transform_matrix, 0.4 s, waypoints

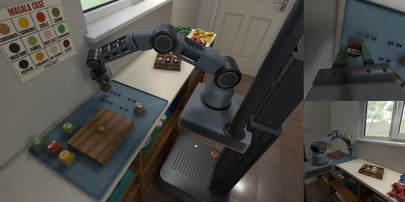R 642 168 102, 13 -28 -95, -91 -41 0, 35. Base. Camera 46 734 703, 33 -64 -69, -88 -48 2
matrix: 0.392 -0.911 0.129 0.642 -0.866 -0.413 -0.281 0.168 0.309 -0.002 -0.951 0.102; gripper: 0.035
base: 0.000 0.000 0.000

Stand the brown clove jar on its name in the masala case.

matrix: 0.525 -0.835 0.166 0.599 -0.794 -0.550 -0.258 0.115 0.306 0.003 -0.952 0.137; gripper: 0.026
